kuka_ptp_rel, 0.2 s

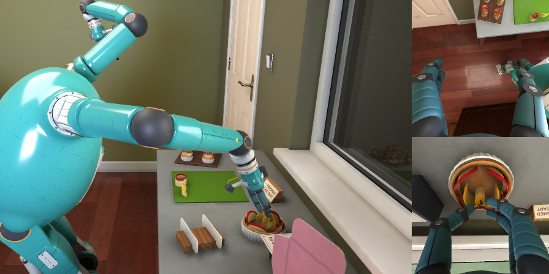R joints 87 93 -77 100 78 -52 -46, 575 -437 82, 43 -6 -90, 13 99 0, 21, tips 0 -19 146, 12 19 147, -12 19 147. L joints 152 24 67 119 52 115 126, 243 429 416, 35 -14 -93, -38 -92 0, 126, tips 0 75 145, 12 -74 147, -12 -74 147. Torso joints 412. Base. Camera 15 -1357 634, 35 89 -30, 94 -35 5

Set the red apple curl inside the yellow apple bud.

R: PTP_REL {A1 0.23, A2 0.08, A3 0.11, A4 0.20, A5 -0.03, A6 -0.41, A7 -0.18}
R: GRIP(23.2)
R: SET_thumb({thumb_x 0.0, thumb_y -4.2, thumb_z 0.0})
R: SET_index({index_x 0.0, index_y 3.1, index_z 0.0})
R: SET_middle({middle_x 0.0, middle_y 3.1, middle_z 0.0})
